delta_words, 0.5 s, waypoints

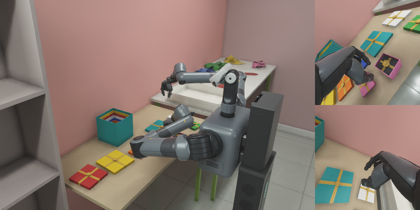R 67 705 1709, 0 100 0, -59 0 80, 15, tips 17 24 123, 25 68 124, 6 44 74, -13 40 66. L 92 861 1464, 1 100 1, 59 0 -80, 17, tips 17 -24 123, 26 -70 125, 6 -44 74, -13 -41 66. Base. Camera 1698, 0 42 91, 100 -1 0

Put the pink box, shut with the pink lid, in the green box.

R right 0 tipaway 0 open 1t500500500i500500500m500500500r500500500 L left 55 down 31 near 43 ccw 6 tipleft 1 close 1t500500500i500501500m500500500r500500500
